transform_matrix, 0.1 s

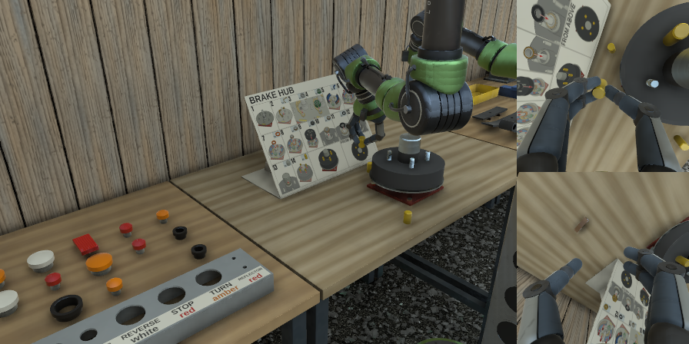R 457 -260 202, 0 0 -100, -80 60 0, 59, tips 0 -39 145, 12 38 146, -12 37 146. L 392 34 141, 34 -23 -91, -92 -28 -27, 5, tips 0 9 144, 12 -11 147, -12 -13 146. Base. Camera -415 961 618, 74 -52 -43, -59 -81 -5
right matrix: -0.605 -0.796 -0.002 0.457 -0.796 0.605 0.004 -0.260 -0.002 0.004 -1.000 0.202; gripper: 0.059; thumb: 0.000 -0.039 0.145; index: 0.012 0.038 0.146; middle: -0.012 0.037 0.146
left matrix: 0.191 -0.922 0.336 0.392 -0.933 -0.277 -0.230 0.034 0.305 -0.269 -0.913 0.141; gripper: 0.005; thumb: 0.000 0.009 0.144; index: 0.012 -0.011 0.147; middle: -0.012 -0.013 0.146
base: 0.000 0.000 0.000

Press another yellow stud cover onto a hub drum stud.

right matrix: -0.605 -0.796 -0.003 0.457 -0.796 0.605 0.004 -0.260 -0.001 0.005 -1.000 0.202; gripper: 0.060; index: 0.012 0.038 0.147; middle: -0.012 0.038 0.146
left matrix: -0.290 -0.858 0.425 0.369 -0.929 0.145 -0.341 0.028 0.231 -0.493 -0.839 0.170; gripper: 0.000; thumb: 0.000 -0.019 0.127; index: 0.012 0.017 0.131; middle: -0.012 0.014 0.132
